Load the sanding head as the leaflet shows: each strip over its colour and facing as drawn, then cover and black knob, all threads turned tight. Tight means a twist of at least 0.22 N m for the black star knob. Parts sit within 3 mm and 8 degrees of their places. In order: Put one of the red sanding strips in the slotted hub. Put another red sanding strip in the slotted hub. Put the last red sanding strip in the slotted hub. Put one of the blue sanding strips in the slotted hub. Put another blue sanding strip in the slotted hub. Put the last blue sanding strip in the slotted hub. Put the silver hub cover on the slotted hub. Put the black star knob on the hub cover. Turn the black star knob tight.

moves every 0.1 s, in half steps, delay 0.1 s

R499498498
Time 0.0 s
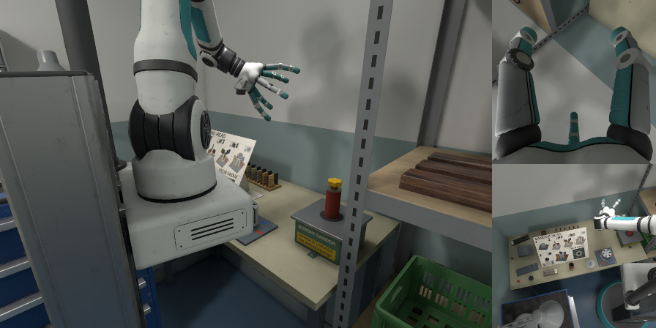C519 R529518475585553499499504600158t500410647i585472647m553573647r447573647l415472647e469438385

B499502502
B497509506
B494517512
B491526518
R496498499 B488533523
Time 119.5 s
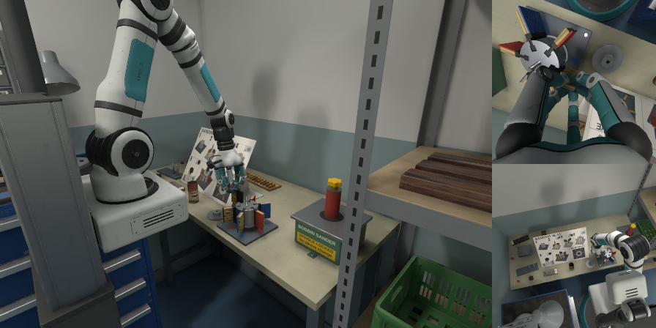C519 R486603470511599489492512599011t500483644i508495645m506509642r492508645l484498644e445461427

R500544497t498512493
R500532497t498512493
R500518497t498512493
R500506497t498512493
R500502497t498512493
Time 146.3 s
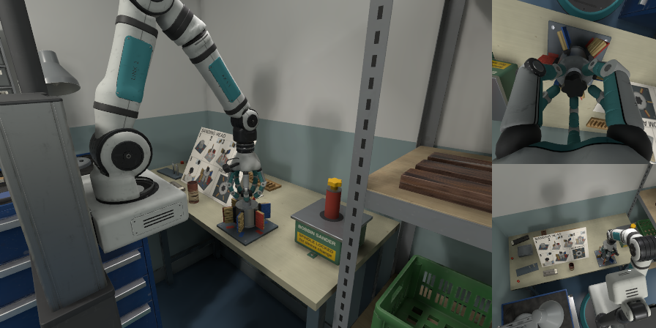C519 R499598455500600498481502598053t500466646i532490646m520528647r480528646l468489646e447458416

R500498497500394500500
R500498497500394500500
R501498499501396499500
R501498499501396499500
R500498497500396500500
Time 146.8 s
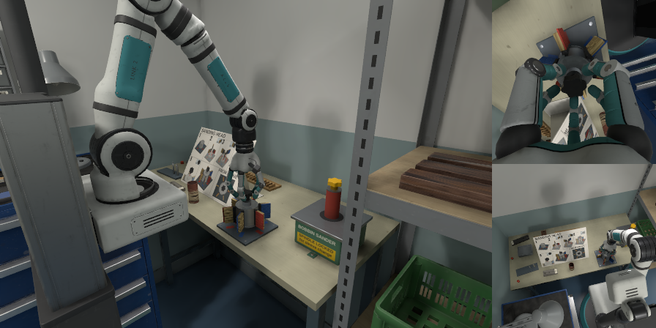C519 R499598455502600499408502539053t500466646i532490646m520528647r480528646l468489646e446458415

R500498497500394500500
R500498497500402500500t500501500i498500500m499498500r501499500l501501500
R500498497500428500500t500505500i495502500m497495500r503496500l505502500
R499500499500456500500t500508500i492503500m495493500r505494500l508503500
R499500499501480499500t500510500i490503500m493491500r506492500l510503500
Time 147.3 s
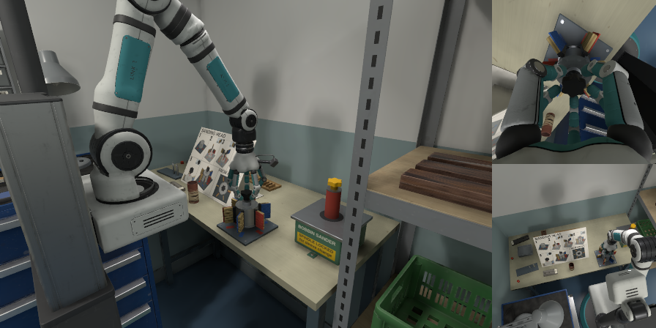C519 R499598455502600500406502467044t500471646i528491647m518524647r482525646l472491646e446458415

Rt500511500i489503500m493491500r506491500l511503500
R500498497t500499500i495501500m496495500r504494501l499500500
Rt500505497i493502496m495493495r504494496l509503495
Rt500514492i482506489m488484488r511485489l521507488
Rt500520489i476509484m485479483r515479484l528510483
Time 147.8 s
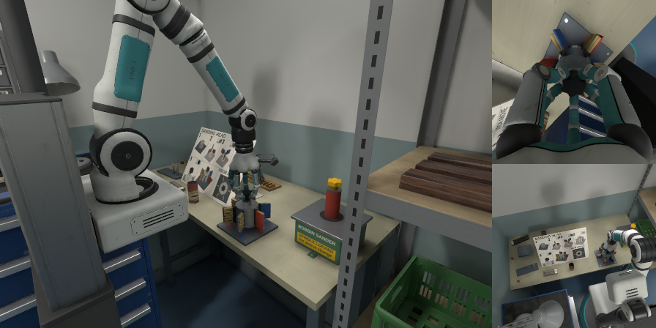C519 R499598455502600501406502465034t500475646i522492647m514519647r485521647l474491647e446458414

R500498497500504500500t500515492i481507488m487483488r512483489l523508488
R500498497500514500500i481506489r511483489
R500498497500532500500t500514493
R500498497500564500500
R500498497500592500500
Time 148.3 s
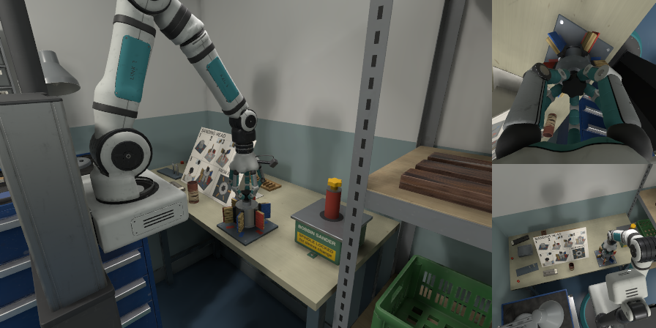C519 R499598455502600500401502490033t500476646i522493646m514519646r486521646l474491647e446458415

R500498497500602500500t500515492i480507488m487482487r511481488l524508487
R500498497500604500500t500518490i476508485m484479484r514478485l528509484
R500498497500606500500t500520489i474509483m482477482r515475483l530510482
R500498497500606500500
R500498497500606500500
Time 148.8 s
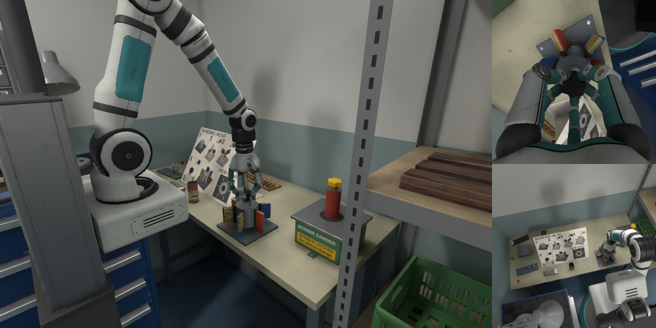C519 R499598455502600498435502576033t500476646i522493646m514519646r486521646l475491646e446458415

R500496497501606501500
R500496497501606501500
R500498497500608500500
R500498497500610500500
R500496497500612500500
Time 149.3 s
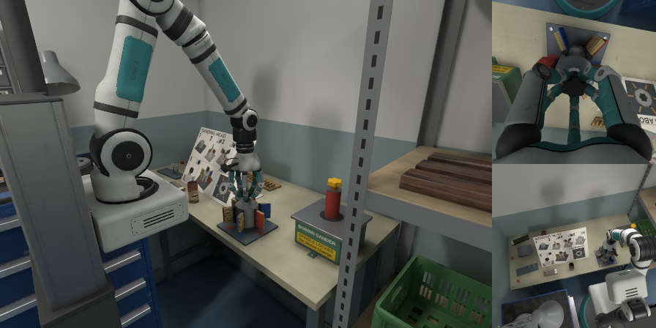C519 R499599455500600498527502596033t500476646i522493646m514519646r486521646l475491646e447458416

R500498497501612501500
R500498497501610501500r514474482l529511481
R500496497500610500500
R500498497500610500500
R500498497501610501500
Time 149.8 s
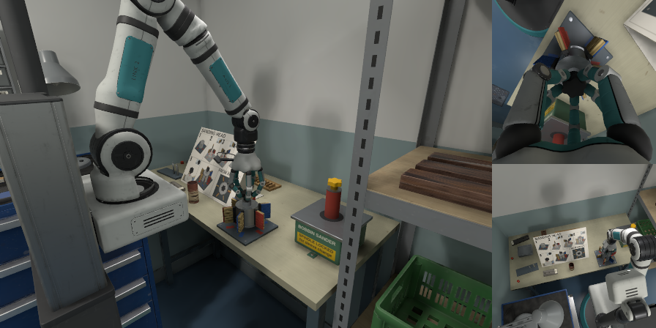C519 R499599455498600499596502527032t500476646i522493646m514519646r486521646l475491646e447458416

R500496497501612501500
R500498497500610500500
R498498496500608500500
R498496496501606499500
R500496497500606500500
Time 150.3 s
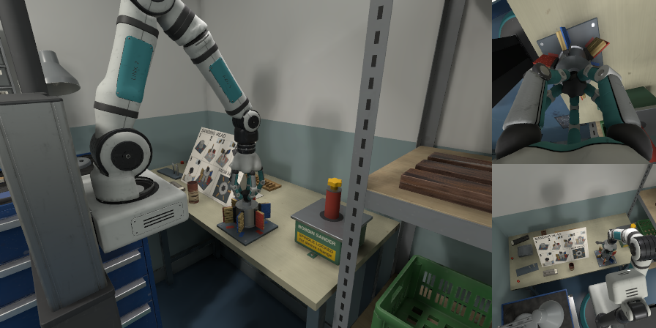C519 R499599455499600501574502433032t500476646i522493646m514519646r486521646l475491646e447458415

R500498497500606500500r513474482l529511482
R500498497500606500500
R498496496501606499500
R500496497501606499500
R500496497500604500500
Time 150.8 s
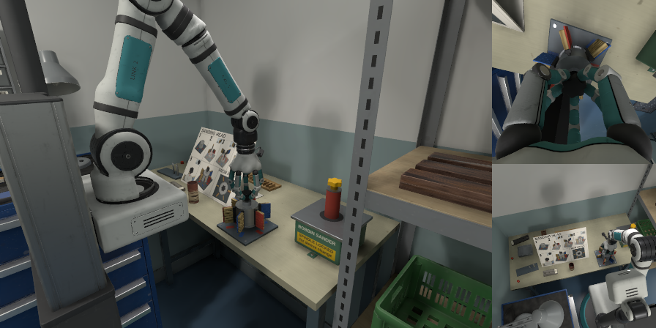C519 R499599455500600502486502401032t500476646i522493646m514519646r486521646l475491646e446458415

R500496497500596500500
R500496497500570500500
R500496497500540500500m482478482r512473482
R500496497500518500500t500516492i479507488m484482487r509477486l524510486
Rt500513494i483506490m487485489r507479488l521509489
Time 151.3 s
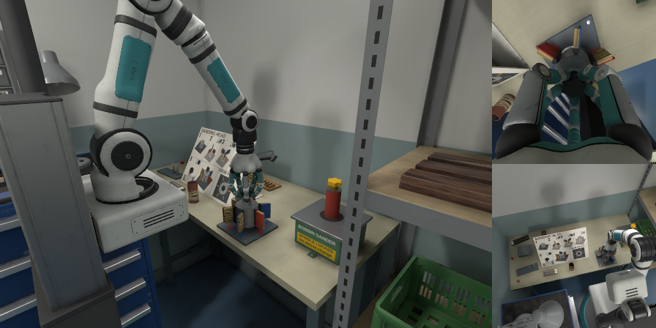C519 R499599455501600502437502423033t500476646i522493646m514519646r485521646l475491646e446458415

Rr508479488l522509488
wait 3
R499496499
hold
Rt500514493i482506490m487484489l523510487
Rt499515493i481506490m487483489r509478487l524511487
hold
Rt500513494i483505491m488485490r510481489l522510488
R500494497t500506497i492502496m494493496r504491495l510505495
Rt500499500i500500499m499500500r499500500l501500500
Ri501500500m500501500l499500500
Rr499500500
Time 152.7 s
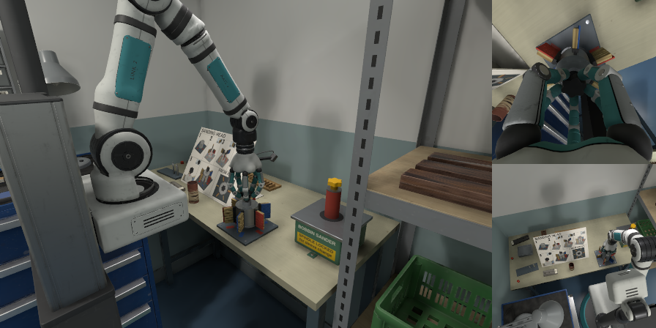C519 R499598455501600502437502423037t500474646i523493646m514521647r484522647l472491647e446458415

R499498499500490500500t500500499i501500500m500500499
R499498499500476500500t500498499m501501499r499501499l499500499
R499498499500448500500t500494499i506498499m504505499r497504499l495499499
R499498499500418500500t500491501i509496500m507508500r496506500l493498500
R500500497500402500500t500494501m505505500r497504501l496499500
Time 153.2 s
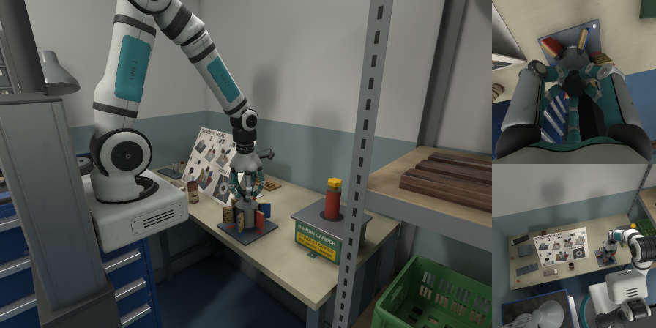C519 R499598455501600502469502405047t500468646i529491646m518525646r481525646l468490646e446458415

R500500497500396500500i504498500l499500500
R500498497500394500500t500501500i501500500
R499498499500394500500t500501500
R499498499500396500500
R499498499501396501500
